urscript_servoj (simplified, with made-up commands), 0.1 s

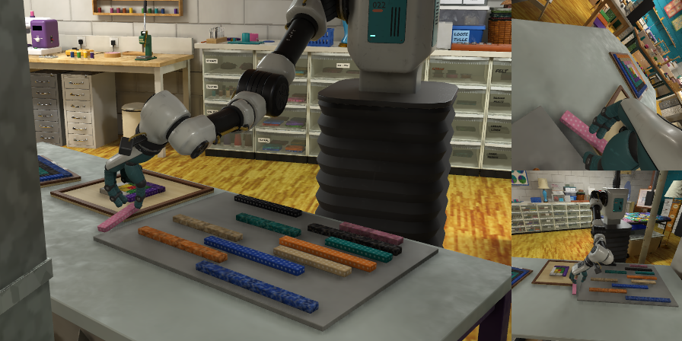R joints 48 9 41 -33 -96 84, 541 -426 896, -18 0 -98, -10 -99 2, 26, tips 15 26 124, 24 67 125, 7 67 125, -10 40 66, -22 39 59. Torso joints 399. Base. Camera 1629 262 1316, -90 -34 -27, -35 93 0
servoj([0.8362, 0.1545, 0.7080, -0.5708, -1.6785, 1.4728])
rq_move(186)
set_thumb([0.015, 0.026, 0.124])
set_index([0.024, 0.067, 0.125])
set_middle([0.007, 0.067, 0.125])
set_ring([-0.010, 0.040, 0.066])
set_little([-0.022, 0.039, 0.059])
set_torso([0.399])
set_base([0.000, 0.000, 0.0000])

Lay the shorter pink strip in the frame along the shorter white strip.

servoj([0.8230, 0.1585, 0.7351, -0.5657, -1.6877, 1.4652])
rq_move(184)
set_thumb([0.014, 0.026, 0.124])
set_index([0.024, 0.067, 0.126])
set_ring([-0.010, 0.041, 0.066])
set_little([-0.021, 0.039, 0.059])
set_base([0.023, 0.007, -0.0498])
